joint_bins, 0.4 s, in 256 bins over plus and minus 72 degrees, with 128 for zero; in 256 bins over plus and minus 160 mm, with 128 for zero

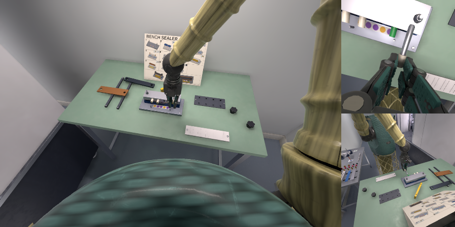R joints 138 7 28 120 -47 -32 74, 599 -42 137, -1 0 -100, -23 -97 1, 13. Torso joints 715. Base. Head -3 54. Camera 124 -5 694, 59 -3 -81, -5 -100 0

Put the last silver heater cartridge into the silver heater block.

126 117 133 125 131 132 136 20 128 128 128 128 128 128
